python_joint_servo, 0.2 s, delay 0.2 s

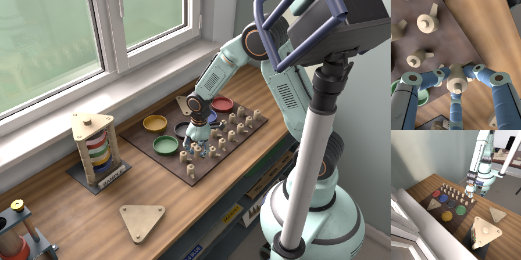R joints -8 27 121 -1 27 -105, 412 56 110, 1 0 -100, -41 91 0, 23, tips 0 -18 146, 18 11 146, -17 10 146. Torso joints 318. Base. Camera -195 761 1041, 50 -56 -66, -74 -67 2
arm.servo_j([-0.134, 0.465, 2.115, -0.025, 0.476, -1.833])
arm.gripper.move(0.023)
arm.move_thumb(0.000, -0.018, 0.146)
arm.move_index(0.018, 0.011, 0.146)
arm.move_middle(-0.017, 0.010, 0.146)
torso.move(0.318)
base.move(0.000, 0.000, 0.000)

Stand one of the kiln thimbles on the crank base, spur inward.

arm.servo_j([-0.327, 0.501, 1.989, -0.045, 0.574, -1.670])
arm.gripper.move(0.008)
arm.move_thumb(0.000, 0.005, 0.133)
arm.move_index(-0.010, -0.006, 0.127)
arm.move_middle(0.010, -0.006, 0.127)
